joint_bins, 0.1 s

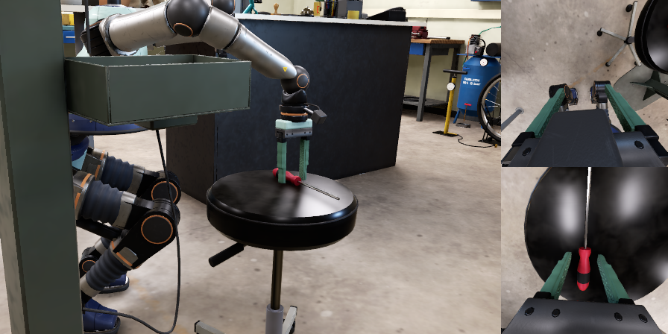R joints -66 133 36 80 111 -60 -94, 497 -390 580, 2 -7 -100, -90 -43 1, 51. L joints 96 4 -76 96 -82 103 -86, 345 -44 748, 0 0 -100, 0 -100 0, 80. Torso joints 45. Camera 249 -1493 932, 12 95 -28, 99 -12 4

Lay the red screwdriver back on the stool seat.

135 127 128 130 129 122 128 253 128 128 128 128 128 128 128 255 128
